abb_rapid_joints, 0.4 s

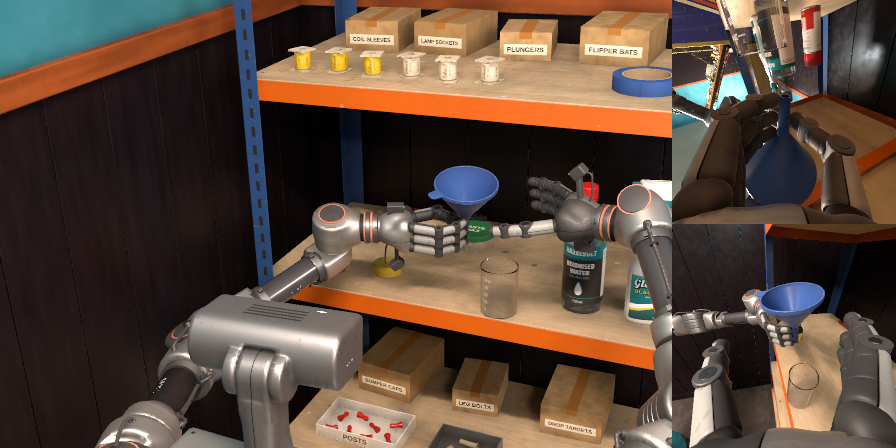R joints 102 29 -63 59 140 -59 38, 747 -87 235, 21 97 -10, 97 -20 12, 126, tips 0 -75 145, 23 74 147, 0 74 147, -23 74 147. L joints 87 22 -67 50 -32 44 7, 797 39 167, 38 -92 -1, 90 37 25, 11, tips 0 15 145, 23 -14 147, 0 -14 147, -23 -14 146. Torso joints 471. Base. Camera -659 -481 839, 81 43 -39, 45 -89 -5
T_ROB_R: MoveAbsJ [102.0,28.6,-62.9,59.2,139.9,-59.4,37.9], vmax, fine, tool0;
T_ROB_R: g_MoveTo 126.1;
T_ROB_R: Set_thumb [0.0,-75.3,145.1];
T_ROB_R: Set_index [23.0,73.7,146.7];
T_ROB_R: Set_middle [0.0,73.7,146.7];
T_ROB_R: Set_ring [-23.0,73.7,146.7];
T_ROB_L: MoveAbsJ [86.9,22.1,-67.1,50.1,-32.5,44.3,7.0], vmax, fine, tool0;
T_ROB_L: g_MoveTo 11.1;
T_ROB_L: Set_thumb [0.0,14.7,144.7];
T_ROB_L: Set_index [23.0,-13.6,146.8];
T_ROB_L: Set_middle [0.0,-14.1,146.5];
T_ROB_L: Set_ring [-23.0,-14.4,146.4];
Set_torso [471.2];
Set_base [0.0,0.0,0.0];

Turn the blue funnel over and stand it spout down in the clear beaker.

T_ROB_R: MoveAbsJ [99.6,26.8,-60.3,58.7,140.8,-55.0,42.0], vmax, fine, tool0;
T_ROB_R: Set_index [23.0,73.6,146.8];
T_ROB_R: Set_middle [0.0,73.6,146.8];
T_ROB_R: Set_ring [-23.0,73.6,146.8];
T_ROB_L: MoveAbsJ [86.3,19.6,-68.0,45.9,-26.7,53.4,14.5], vmax, fine, tool0;
T_ROB_L: g_MoveTo 0.0;
T_ROB_L: Set_thumb [0.0,4.4,140.5];
T_ROB_L: Set_index [23.0,-8.2,144.5];
T_ROB_L: Set_middle [0.0,-9.0,144.8];
T_ROB_L: Set_ring [-23.0,-7.3,144.1];
Set_base [-0.2,0.0,0.0];
